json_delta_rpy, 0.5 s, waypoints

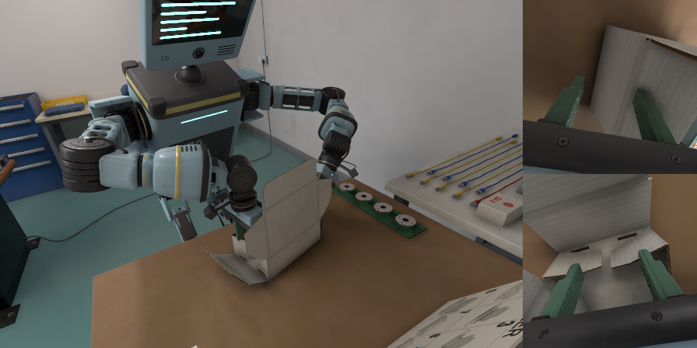R 512 -103 79, -2 0 -100, -100 -4 2, 64. L 505 150 77, 10 -64 -76, 7 -75 65, 57. Base. Camera 1008 -389 575, -72 51 -46, 61 79 -9

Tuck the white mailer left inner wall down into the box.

{"right": {"position": {"x": -0.4, "y": -0.8, "z": -12.0}, "rotation": {"roll": -0.1, "pitch": 0.1, "yaw": 0.0}, "grip": 0.60}, "left": {"position": {"x": 9.2, "y": -46.7, "z": -9.2}, "rotation": {"roll": 13.9, "pitch": -15.0, "yaw": 8.5}, "grip": 0.43}}
